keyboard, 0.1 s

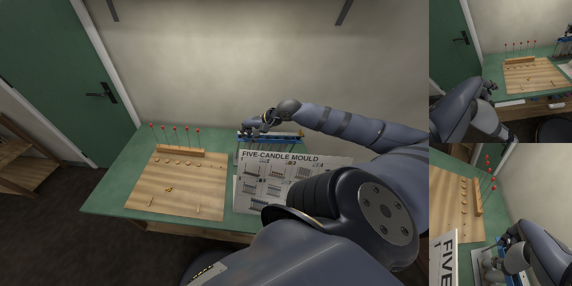R 148 453 447, 0 100 0, -72 0 70, 13, tips 15 27 125, 15 67 126, 7 43 74, -10 40 66, -21 39 60. L -480 357 13, 49 87 4, 9 0 -100, 72, tips 15 12 123, 16 -105 124, 6 -43 74, -10 -40 66, -22 -39 60. Base. Head -35 47. Camera 690, 0 73 68, 100 0 0

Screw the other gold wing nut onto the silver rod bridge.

R> a22 f5 s5 e1 x1 L> x1
